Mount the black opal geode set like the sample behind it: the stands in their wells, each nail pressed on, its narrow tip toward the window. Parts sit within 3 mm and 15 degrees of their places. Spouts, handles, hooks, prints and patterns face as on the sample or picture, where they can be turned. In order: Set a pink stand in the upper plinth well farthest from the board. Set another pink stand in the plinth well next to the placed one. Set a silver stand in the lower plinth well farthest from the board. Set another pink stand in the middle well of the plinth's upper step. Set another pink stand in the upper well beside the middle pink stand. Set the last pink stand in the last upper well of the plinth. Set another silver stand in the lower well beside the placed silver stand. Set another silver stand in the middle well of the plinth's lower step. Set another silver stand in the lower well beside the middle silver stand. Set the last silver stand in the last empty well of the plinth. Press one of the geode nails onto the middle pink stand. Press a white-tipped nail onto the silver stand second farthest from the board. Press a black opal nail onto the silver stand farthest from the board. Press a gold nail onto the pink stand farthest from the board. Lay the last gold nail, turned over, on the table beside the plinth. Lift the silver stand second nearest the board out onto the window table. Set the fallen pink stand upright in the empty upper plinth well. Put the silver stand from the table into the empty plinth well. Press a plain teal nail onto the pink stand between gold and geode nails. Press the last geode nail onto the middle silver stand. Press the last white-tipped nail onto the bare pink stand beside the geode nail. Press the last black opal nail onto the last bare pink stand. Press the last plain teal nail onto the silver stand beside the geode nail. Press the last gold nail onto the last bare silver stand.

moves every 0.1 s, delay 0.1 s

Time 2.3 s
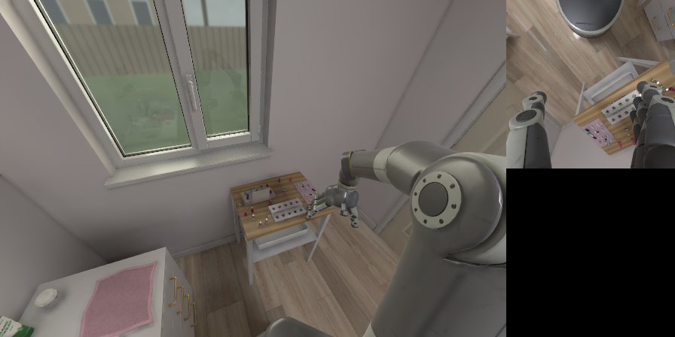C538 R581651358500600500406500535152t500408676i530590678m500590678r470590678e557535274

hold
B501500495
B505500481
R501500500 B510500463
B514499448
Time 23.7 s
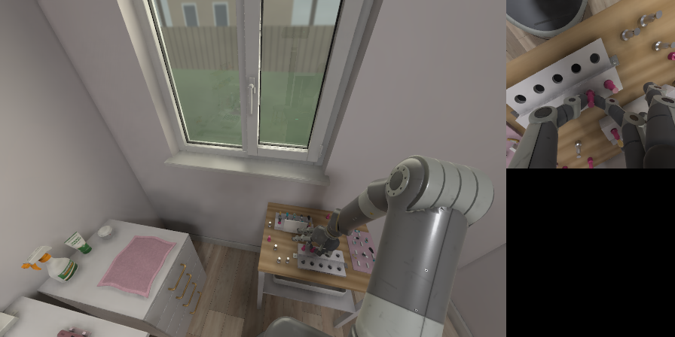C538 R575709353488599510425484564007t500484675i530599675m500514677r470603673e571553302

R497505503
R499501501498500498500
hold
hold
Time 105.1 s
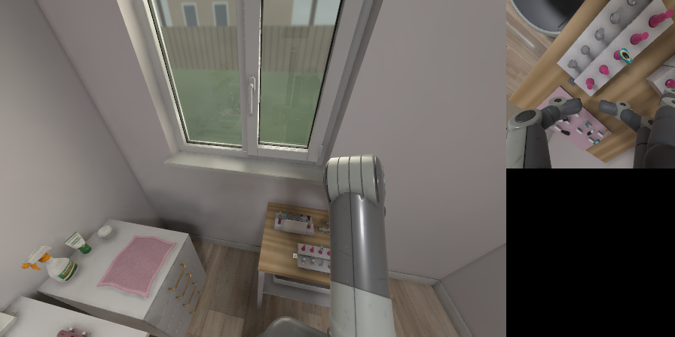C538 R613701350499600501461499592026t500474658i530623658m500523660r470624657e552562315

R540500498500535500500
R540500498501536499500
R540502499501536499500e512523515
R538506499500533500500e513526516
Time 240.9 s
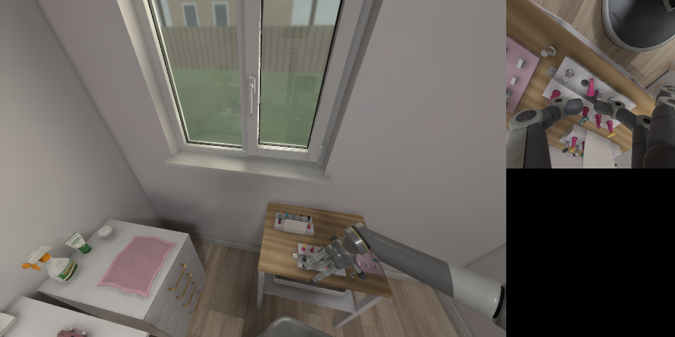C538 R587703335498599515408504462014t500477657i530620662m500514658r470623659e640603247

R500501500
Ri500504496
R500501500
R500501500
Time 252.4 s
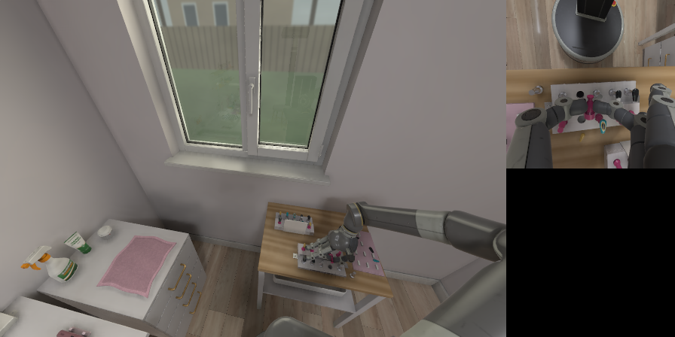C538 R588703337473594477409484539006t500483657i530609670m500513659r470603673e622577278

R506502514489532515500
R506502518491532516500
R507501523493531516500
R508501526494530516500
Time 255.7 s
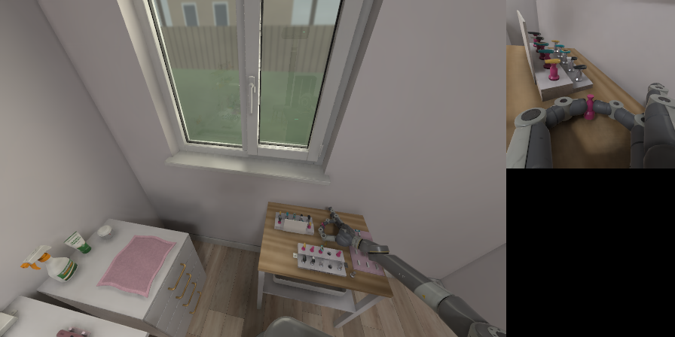C538 R600718392439530573571481568007t500483657i530607671m500514659r470607671e640645257

R503502499t500501499i500506496m500498499r500505496
Rt500501500i500506496r500508495
R502501500m500498500r500509494
R502501500i500504497r500509493
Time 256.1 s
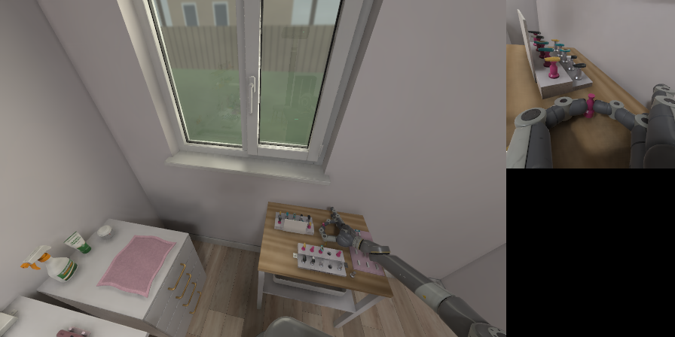C538 R601718391439530573571481568008t500483657i530613667m500514660r470610669e640645257

Rt500501500i500504497r500507495
hold
Ri500503497r500500499
Ri500501499m500499499r500499500
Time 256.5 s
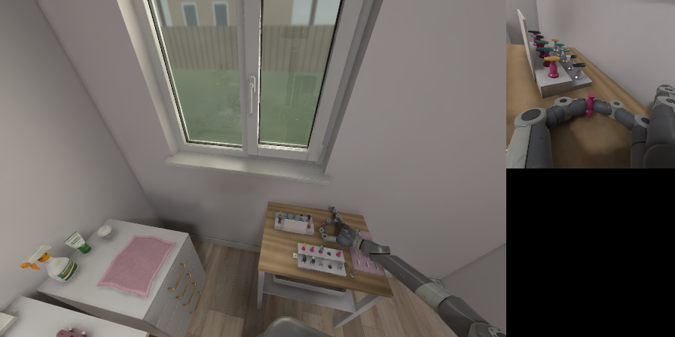C538 R601718391439530573571481568008t500482658i530616665m500514660r470615665e640645257

R501501500t500501500i500499500m500499500
Rt500499500i500501499m500501500
R502501499t500498500m500502500r500500501
Rt500496500m500504500
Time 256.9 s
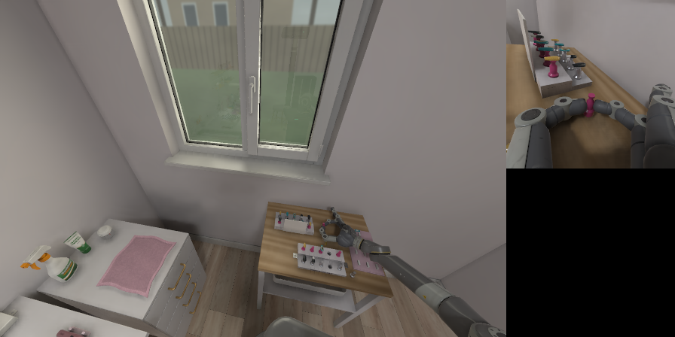C538 R601718391439530573571481568011t500481658i530611668m500515660r470616664e640645257

Rt500495500m500505500r500500501
Rt500488501i500506495m500512500r500504497
Rt500488501i500509493m500513500r500506494
Rr500507494
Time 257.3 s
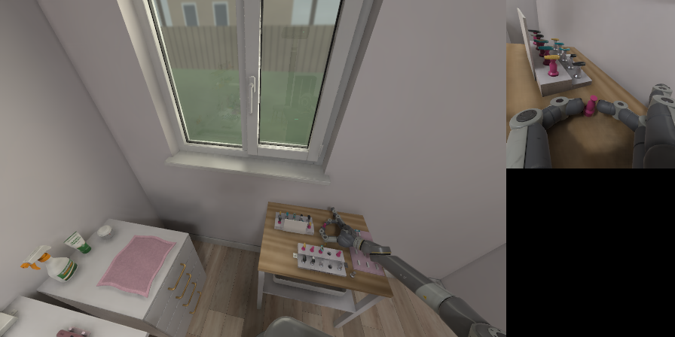C538 R601718391439530573571481568033t500471659i530614666m500527660r470619662e640645257

Ri500507494r500505495
Rt500498500i500505496r500504497
Rt500499499i500505496
Ri500509492
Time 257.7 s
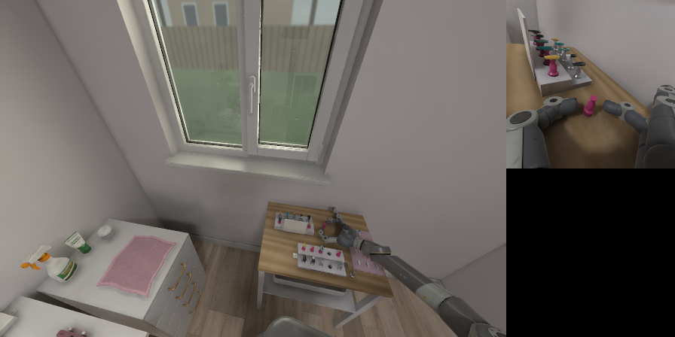C538 R601718391439530573571481568039t500468658i530619662m500530660r470625657e640645257

R501499500i500505496
R503496497i500504496
R505491494
R506487492
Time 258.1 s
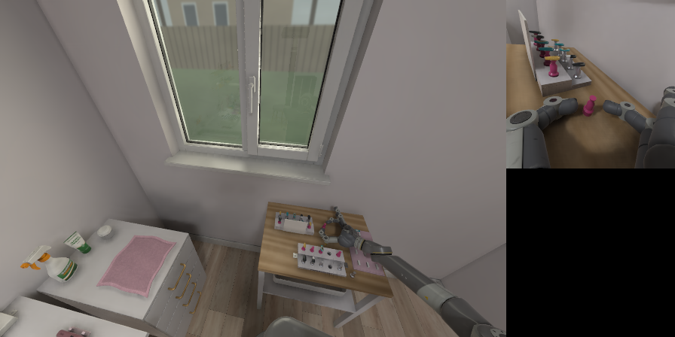C538 R603716390439530573571481567039t500468658i530624658m500530660r470624657e641644255

R507485491i500501499
R506487493
R504492495
R502496498
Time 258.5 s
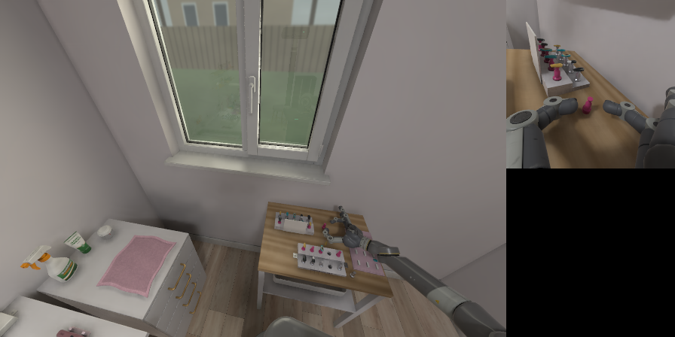C538 R605711387439530573571481567039t500468658i530625657m500530660r470624657e642639252

hold
R500500500
hold
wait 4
R500497500496497493500
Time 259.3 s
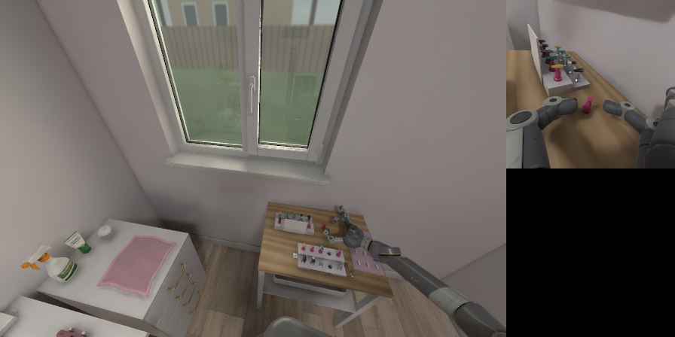C538 R605711386439531573571481568039t500468658i530625657m500530660r470624657e642639252

R500494501492493485500
R499493502490492482500
R498494502489492482500
R499493501489492482500
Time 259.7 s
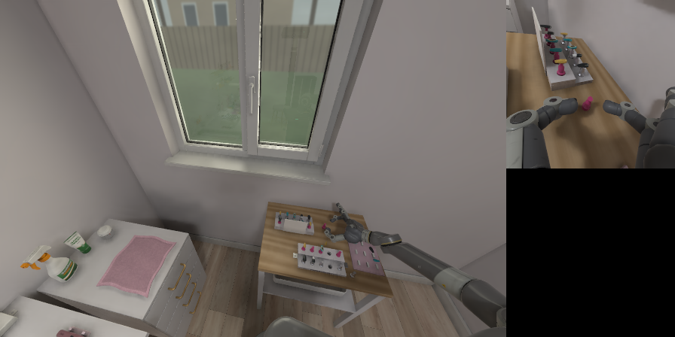C538 R605709387443557559556475579039t500468658i530625657m500530660r470624657e640616263

R499493501488493482500
R499493502487494482500
R499493502487494483500
R498494502487494483500
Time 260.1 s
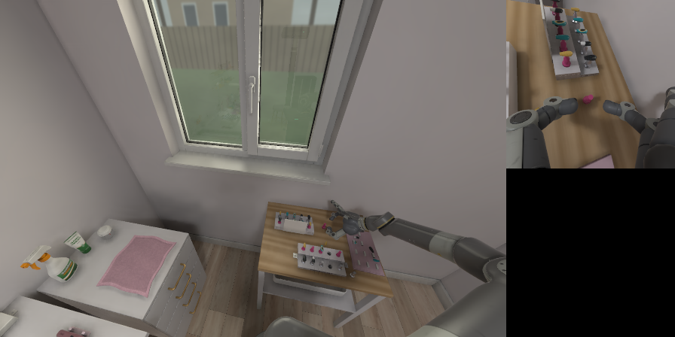C538 R605706387455579541542478588039t500468658i530625657m500530660r470624657e629592279

R498494501487495483500
R498494502486495482500
R498495502485496482500
R498495502485497483500
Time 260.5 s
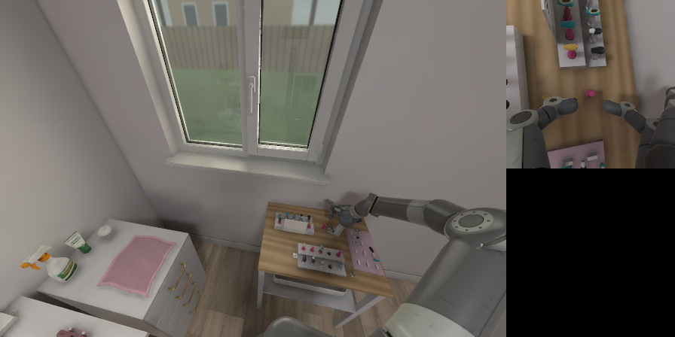C538 R605705387473593524532485593039t500467658i530625657m500530660r470624657e610577296

R498495502485498483500e455484534
R498495502485498483500e455490533
R497497502486499484500e456496531
R498499501491499489500
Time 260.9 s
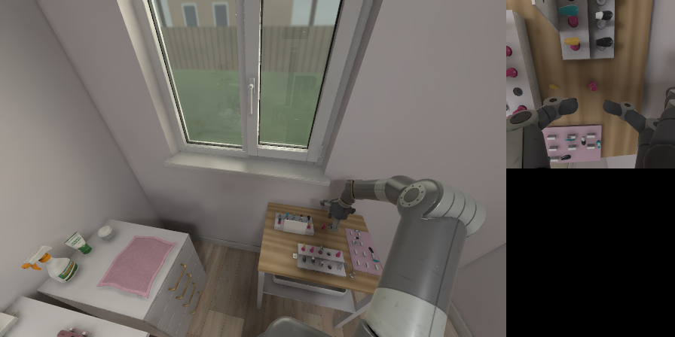C538 R605703388496600503528498596039t500468658i530625657m500530660r470624657e591573310

hold
hold
hold
hold
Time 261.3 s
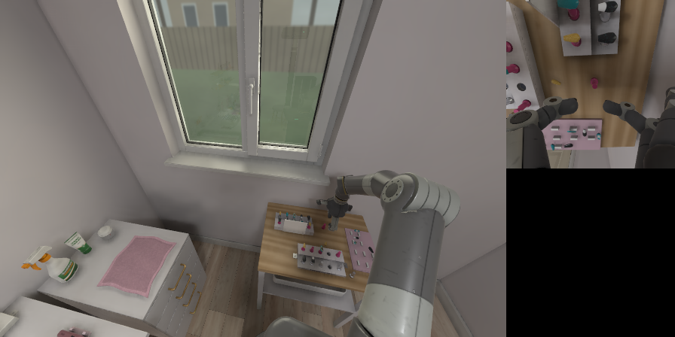C538 R605703387500600500528500596039t500468658i530625657m500530660r470624657e589573311

R499500500
hold
R499500500
hold
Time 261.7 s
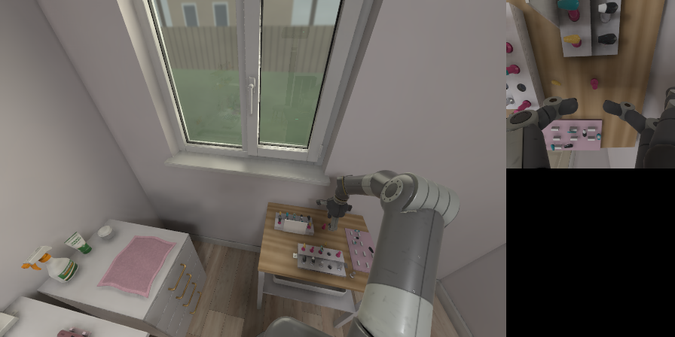C538 R605703387500600500528500596039t500468658i530625657m500530660r470624657e588573312

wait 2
Rt500498503m500503502
Rt500486512m500515512
Rt500466520m500537519
Rt500449516m500546516
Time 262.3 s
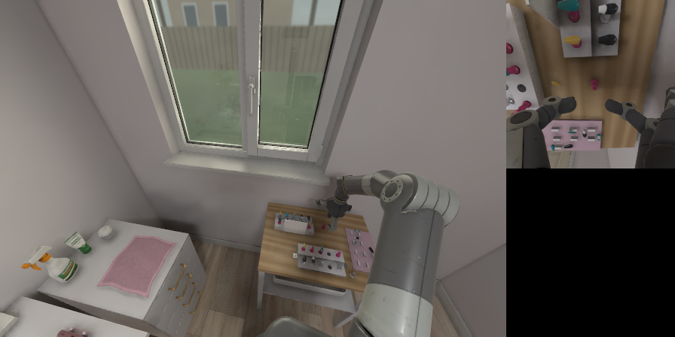C538 R604703387500600500528500596084t500448673i530625657m500555676r470624657e588573312

Rt500454508m500539507
Rt500473501m500527499
Rt500485497
hold
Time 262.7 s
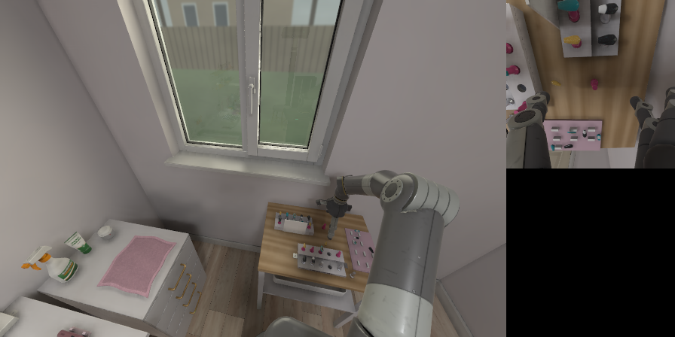C538 R604703387500600500528500596152t500411677i530625657m500589678r470624657e588573312

hold
R498494501501500500500t500507499m500491500
R496490503503499499500t500511500m500488500
R495499505504498499500t500511500m500489500
